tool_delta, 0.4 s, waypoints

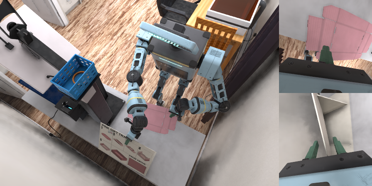R -139 1176 264, -42 85 -32, 41 49 77, 49. L 181 1355 494, -35 94 -7, -89 -31 33, 0. Base. Camera 2178, -5 88 46, 100 6 0

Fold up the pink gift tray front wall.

R501494472500500500501 L500500500 B500500500
